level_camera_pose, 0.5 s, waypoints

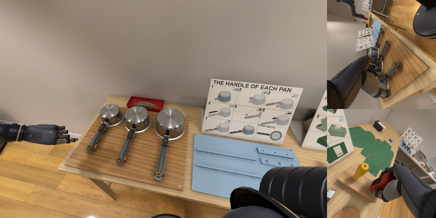R 915 484 104, 0 100 0, 99 0 -14, 39, tips 19 25 125, 22 80 126, 4 79 126, -13 76 122, -28 83 110. L -431 522 327, 16 82 55, -98 6 20, 51, tips 15 -1 124, 15 -92 125, 6 -43 75, -10 -40 66, -21 -39 59. Base. Head -23 46. Camera 1435, 0 72 70, 100 0 0
R729621276500600500599500486039t500500500i500500500m500500500r500500500l500500500 L392630332516582555402506520051t500500500i500500500m500500500r500500500l500500500 B500500500 E500500

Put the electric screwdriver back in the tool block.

R729616276500600500599500486077t497478500i499515500m500516500r501518500l500515496 L392630332516582555402506520052t501500501l499500500
